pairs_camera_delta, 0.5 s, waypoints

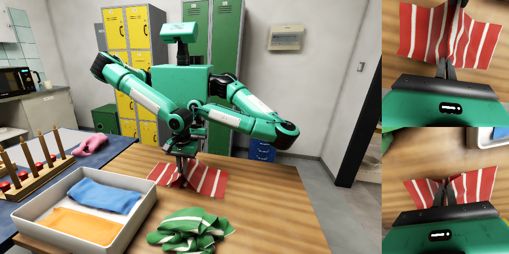R -33 167 701, 2 92 40, -96 -10 26, 10. L 9 120 819, -6 99 13, -96 -10 26, 4. Base. Camera 516, 0 -93 -38

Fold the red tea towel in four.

R: position x=-2 y=-56 z=-33 rotation rx=+0.9 ry=-0.1 rz=-0.1 grip=-5 | L: position x=-3 y=-56 z=-33 rotation rx=+1.1 ry=+0.1 rz=+0.0 grip=-1 | base forward=+0 left=+0 turn_left=+0.0
